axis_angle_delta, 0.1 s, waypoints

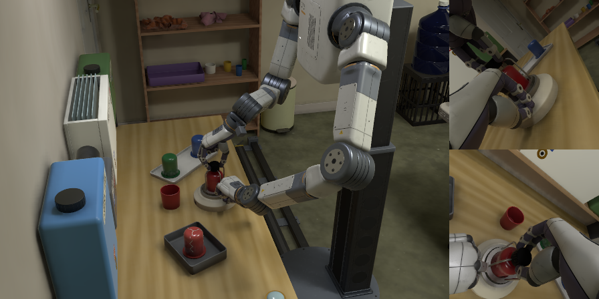R 421 16 897, -1 -1 -100, 97 -23 0, 24, tips 10 27 124, 25 65 125, 6 67 125, -10 42 57, -21 41 51. L 392 76 801, 21 -46 -87, -20 85 -49, 0, tips 15 -41 124, 24 -49 125, 7 -50 125, -10 -41 60, -21 -41 54. Base. Camera 649 1356 1754, -16 -85 -51, -98 20 -2

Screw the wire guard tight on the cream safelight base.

right position: 0.2 -0.2 -0.2; rotation: -0.04 0.00 -1.00 10.5; gripper: 0.8; thumb: 1.3 1.5 -0.4; index: -0.2 -0.5 -0.1; middle: 0.0 -0.8 -0.2; ring: 0.0 0.0 0.0; little: 0.0 0.0 0.0
left position: 0.2 -0.1 -0.5; rotation: 0.90 0.22 0.38 0.5; thumb: 0.0 -0.4 -0.1; index: -0.1 0.1 -0.1; middle: 0.0 0.2 -0.1; ring: -0.1 0.0 0.0; little: 0.1 0.0 0.0
base: 0.0 0.0 -0.1
